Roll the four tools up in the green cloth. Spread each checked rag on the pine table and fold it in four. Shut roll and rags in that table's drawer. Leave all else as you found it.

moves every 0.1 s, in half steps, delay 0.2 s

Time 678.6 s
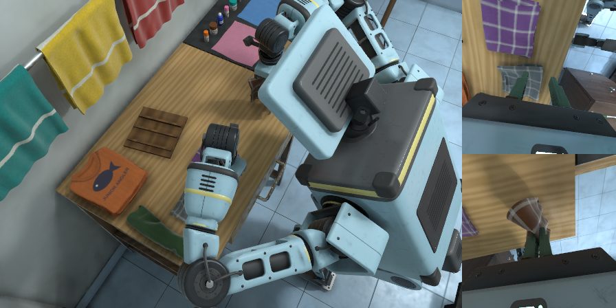C562 R526723431503600505548494587004e584678475 L490728344500600500586500449042e482692271

R496512493510500494500 L487498478
R491518484512500493500 L487498478e510500478
R487524478510500494500 L487496478
R486526476510500494500 L488496479
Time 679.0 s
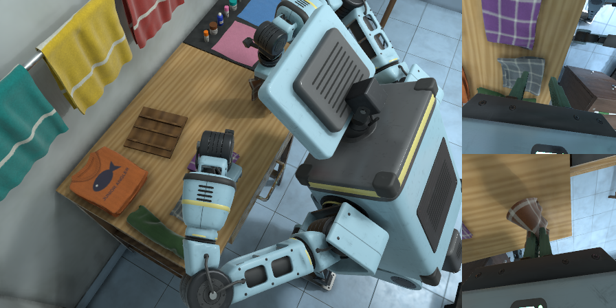C562 R525726429507599513548485587004e580677472 L487727339500600500586500449042e483693266

R486526476510500494500 L489498481
R486526476510500494500 L489498486
R487522478510500494500e465496467 L491498489
R487522478510500494500e467496468 L495498491
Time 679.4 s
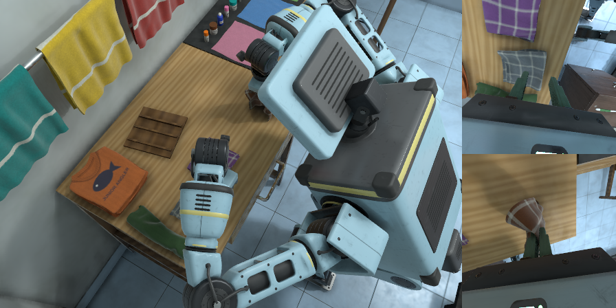C562 R522732424512597520547476585004e572678466 L484727336500600500586500448042e485694262

R487522478510500494500e466500466
R487522478510498494500 L499500498
R486522476510498494500
R485522474509500495500
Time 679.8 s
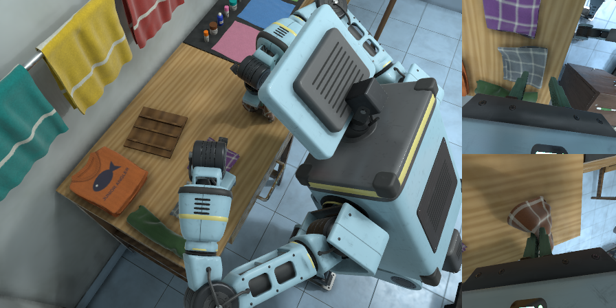C562 R519736419516595528545467583004e564678459 L484726335500600500586500449042e485694261

R485524474509500495500
R485524474510500497500
R485524474510500497500
R485522474509500495500
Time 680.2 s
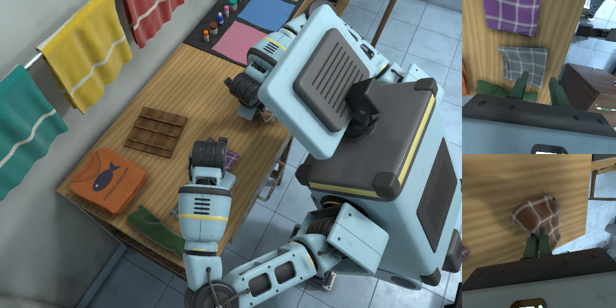C562 R516741414520592534544461581004e557680451 L484726335500600500586500449042e485694261

R488520475509500495500
R489520477507500496500
R486520476505500497500
R486518476
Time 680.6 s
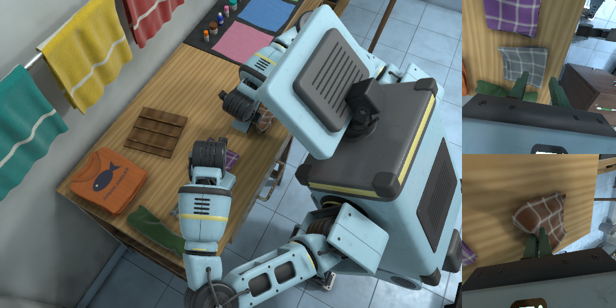C562 R513745408523589539542454578004e551683442 L484726335500600500586500449042e485694262

R486518476502500499500e484508470
R487516478503500498500
R489514481
R492510486502500499500
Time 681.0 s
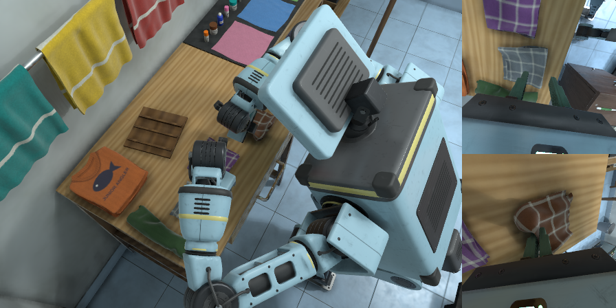C562 R510749403525588542542452577004e547686435 L484726335500600500586500449042e485694262

R495506491502500499500
R498504497502500499500
hold
hold
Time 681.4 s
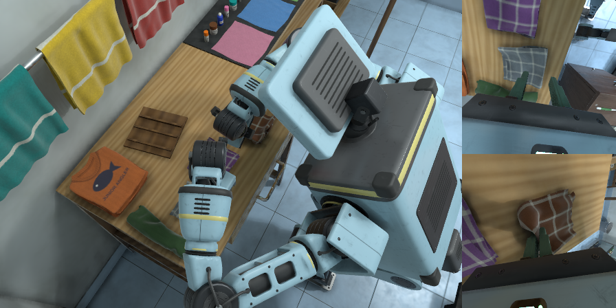C562 R508751401525587543541450576004e546687432 L484726335500600500586500449042e485694262

R500502500
R500502500500500500510
R502500503500500500509
R504496507500500500507
R504494507
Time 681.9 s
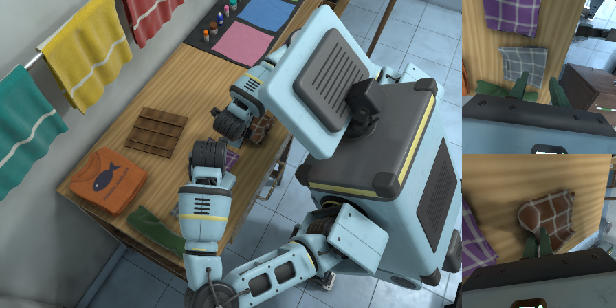C562 R508751401526587543541450576014e546687432 L484726335500600500586500449042e485694261

R502496503500500500505
R499496503498500501500
R498496501497500502500
R497498495493500504500
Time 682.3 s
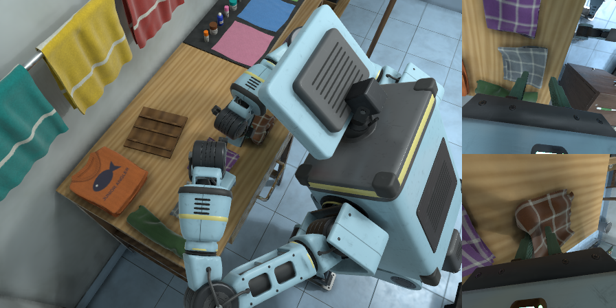C562 R509750402525587543542450576025e546686434 L484726335500600500586500449042e485694261

R494498490491500505500
R491496484490500506500
R490496483490500506500
R490492483488500507500
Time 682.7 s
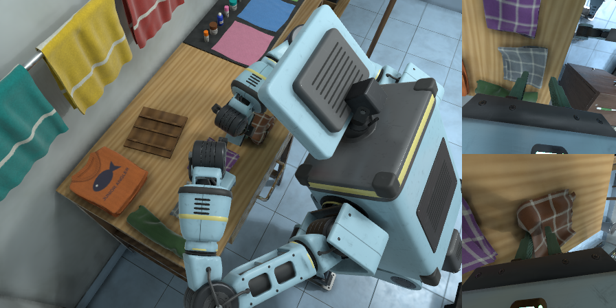C562 R508749400522590537543457579025e547686435 L484726335500600500586500449042e485694261

R490486483488500507500
R491482484486500508500
R493478488486500508503
R496476493488500507500e512486516
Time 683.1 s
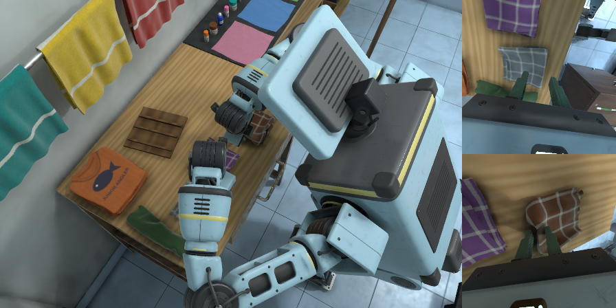C562 R506747397518594530545465582025e548686437 L484726335500600500586500449042e485694261

R500474496488500507500e516480519
R502472499488500507500e516486523
R503470501488500507500e517488525
R504472502488500507500
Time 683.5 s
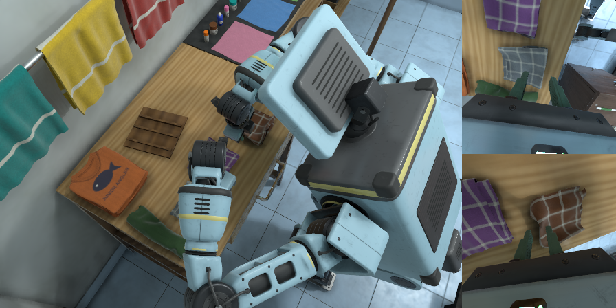C562 R505741395511597520547477585028e551682441 L484726335500600500586500449042e485694261

R506474503488500507503
R510474506489500504500
R513476511492500502500
R518476515495500503500
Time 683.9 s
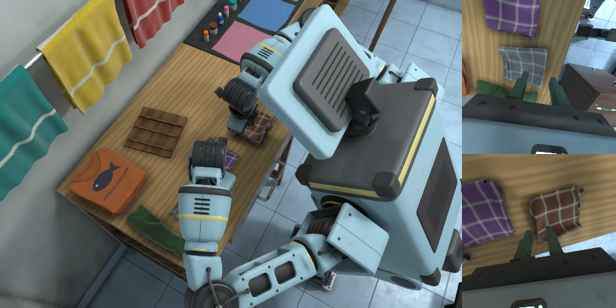C562 R507735396506599511548487587031e555680447 L484726335500600500586500449042e485694261

R523476519495500503500
R526476524493500504500
R527478526493500504500
R526482524495500503500
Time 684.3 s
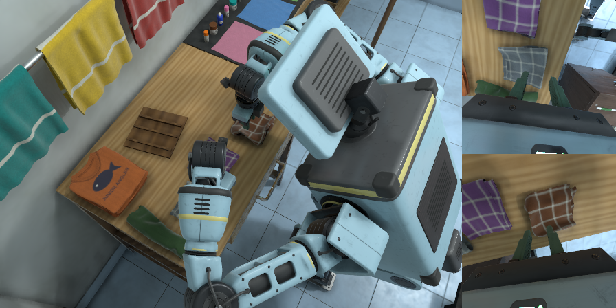C562 R511730400504600507548492588031e560679454 L484726335500600500586500449042e485694261

R523484519495500503500
R515490514495500503500
R511494510495500503500
hold
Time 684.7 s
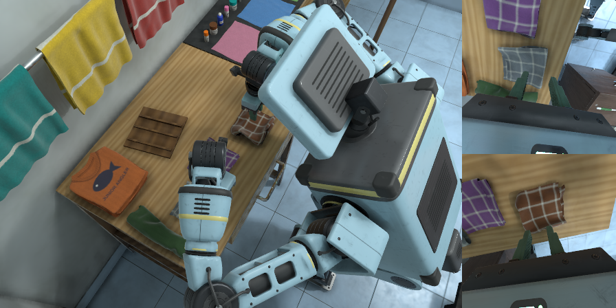C562 R516726404501600503548497588031e566678461 L484726335500600500586500449042e485694261

R501498502497500499500
hold
hold
L498502508
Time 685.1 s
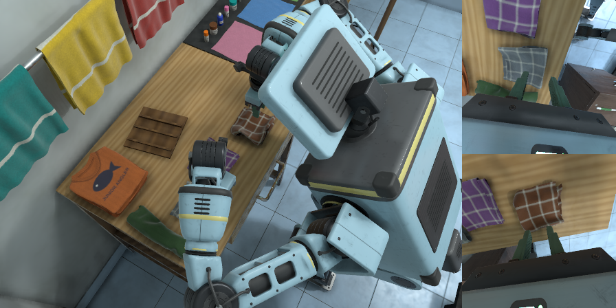C562 R517725405500600500548500588031e568679463 L484726335500600500586500449042e485694261

L493504520500500500503
L491506536
L487508549
L484512560
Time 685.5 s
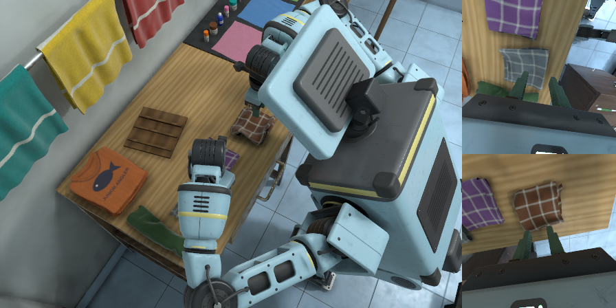C562 R517725405500600500548500588031e567679463 L483727338500600500586500449045e484694265

L481514567
L480514568e483490559
L479514566
L480514561
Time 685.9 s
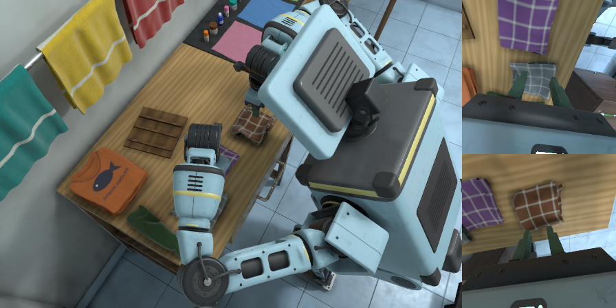C562 R517725405500600500548500588031e567679463 L479730351500600499586499449045e479692278

L480516553
L480516544
L481518539
L480522537
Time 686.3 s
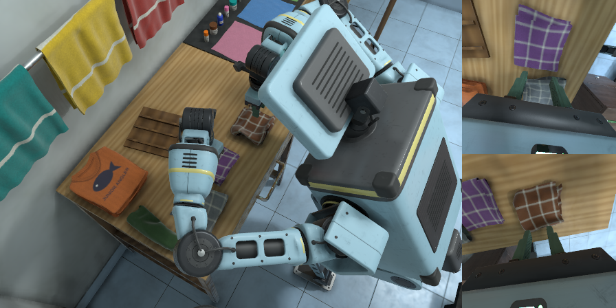C562 R517725405500600500548500588031e567679463 L475733364500600499586499449045e477693290

L478524538
L479526535
L482526532
L482522529
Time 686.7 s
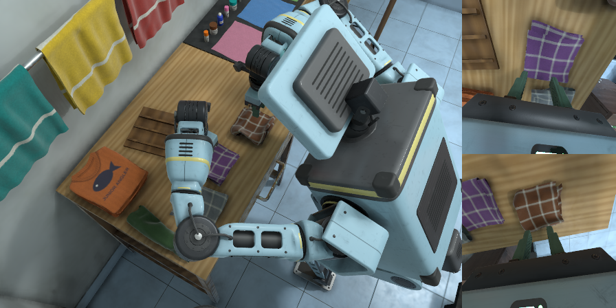C562 R517725405500600500548500588031e567679463 L470739373500600499586500448045e476695298

L485520525502500499503
L490514518e500502512
L494508510e501498509
L496504505e500498504
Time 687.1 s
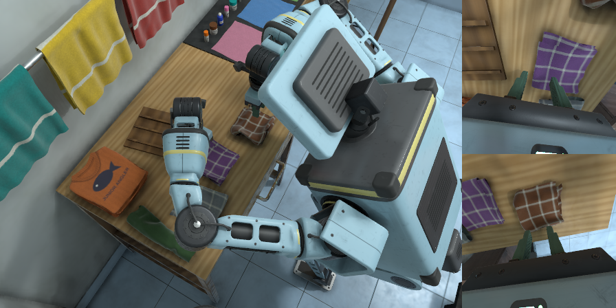C562 R517726405500600500548500588031e567679463 L467743378501600500586499449048e475697302

Re503492498 L498502501
hold
hold
hold
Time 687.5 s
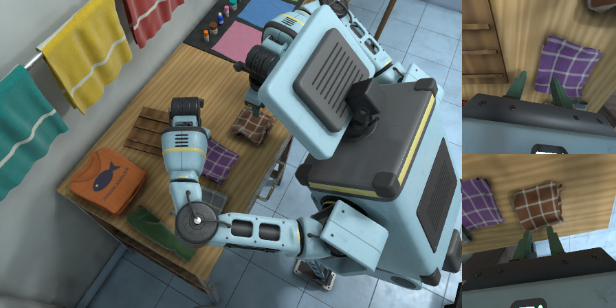C562 R517725405500600500548500588031e568678462 L466744379500600500586500449048e475697303

hold
L502506499500498500500
L506514499500496500500
L510522497500496500500
L510526497500496500497
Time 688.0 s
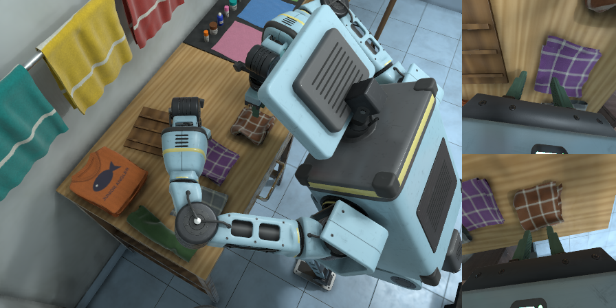C562 R517725405500600500548500588031e568678462 L466744379500600500586500449048e475697303

L510528497500496500500
L506526499500496500500
L504520500
L502514499
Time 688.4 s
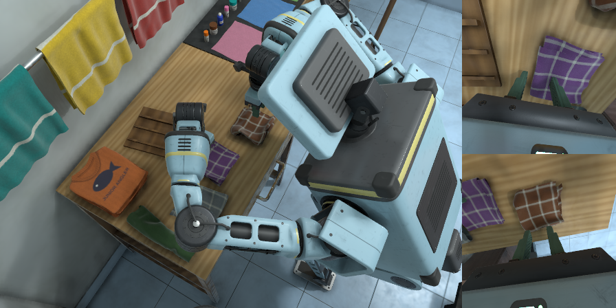C562 R517725405500600500548500588031e568678462 L468750378500600500588500452045e475700301

L500512500
L500510500
L500508500
hold
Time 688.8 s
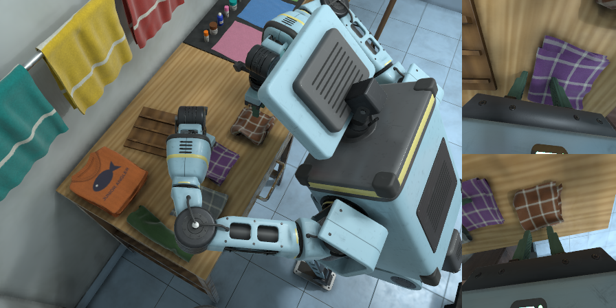C562 R517725405500600500548500588031e568678462 L469753378500600500588500453045e474702301

L500502500
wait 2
L498502501500500500494
L497502502
L495502503500500500495
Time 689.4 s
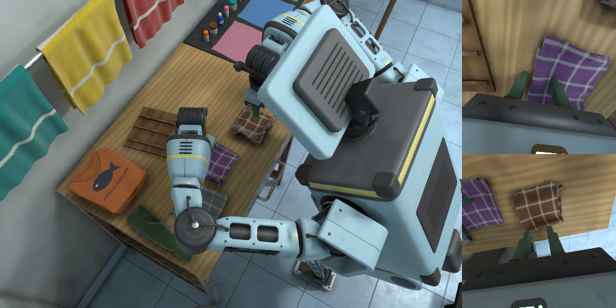C562 R517725405500600500548500588031e568678462 L469754378500600500588500453045e474702301

hold
L497502502500500500495
L497502502
L495502503501500502495
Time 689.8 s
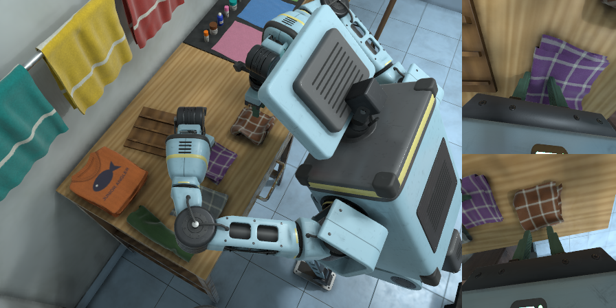C562 R517725405500600500548500588031e568678462 L468754379501600500588499453030e474702302

hold
L495502503500500500495
L495502503
L493502504500500500495
